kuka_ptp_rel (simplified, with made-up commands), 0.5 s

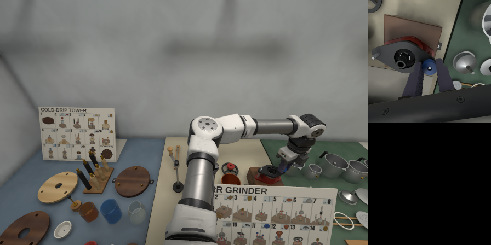R joints -1 94 95 81 85 86 -106, 697 -380 930, 1 0 -100, 44 -90 1, 23. Torso joints 670. Base. Camera 257 6 1477, 80 5 -60, 6 -100 0

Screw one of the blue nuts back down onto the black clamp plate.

PTP_REL {A1 -0.15, A2 -0.93, A3 -1.37, A4 -0.17, A5 0.74, A6 1.33, A7 57.81}
GRIP(0.2)
SET_torso({t1 -1.9})
